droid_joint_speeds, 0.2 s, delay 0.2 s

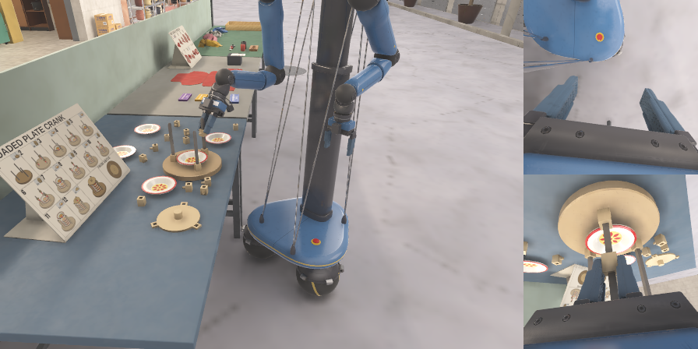R joints -2 -16 120 5 -65 -8, 471 -187 131, 62 10 -77, -16 99 0, 22. L joints 1 -54 134 0 -80 -1, 114 216 63, 0 0 -100, 0 100 0, 94. Torso joints 717. Base. Camera 1274 859 681, -64 -58 -50, -68 73 1

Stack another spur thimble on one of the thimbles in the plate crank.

[0.01, -0.01, -0.25, 0.02, 0.25, -0.04, 0.83, -0.02, -0.01, 0.00, 0.00, 0.01, 0.02, 0.00, 0.000, 0.000, 0.000, 0.00]
